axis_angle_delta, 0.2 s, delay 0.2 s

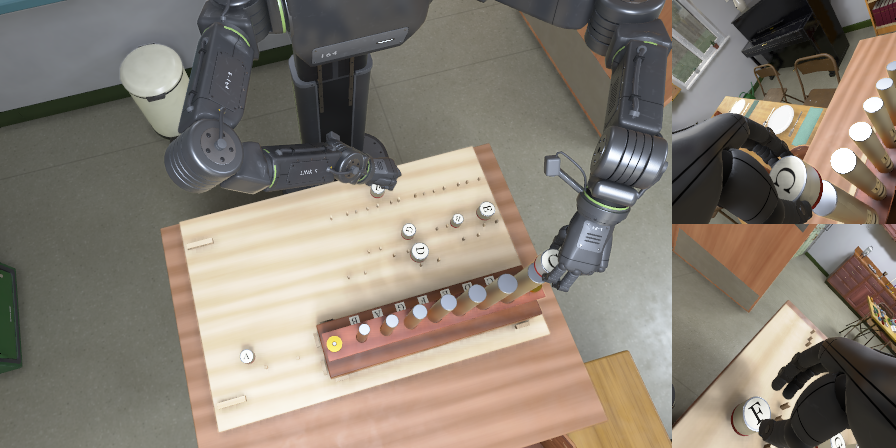R 320 -3 80, 0 -1 -100, -1 100 -1, 27, tips 13 19 104, 20 59 106, 5 59 105, -8 34 55, -17 33 50. L 650 152 380, 0 0 -100, -87 50 0, 35, tips 13 -15 104, 20 -62 106, 5 -62 105, -9 -36 47, -18 -35 42. Base. Camera 753 -219 1133, -32 8 -94, 27 96 -1

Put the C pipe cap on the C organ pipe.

right position: 0.1 0.0 -1.0; gripper: 4.0; thumb: 0.0 -0.8 0.0; index: 0.0 0.9 -0.1; middle: 0.0 0.8 0.0; ring: 0.0 0.0 0.0; little: 0.0 0.0 0.0
left position: 0.1 0.0 -1.9; rotation: -0.95 0.32 -0.01 0.8; gripper: 1.9; thumb: 0.2 -3.4 -1.1; index: -0.2 1.8 -0.5; middle: 0.0 1.6 -0.6; ring: 0.0 0.1 0.0; little: 0.0 0.0 0.0
base: 0.0 0.0 0.0
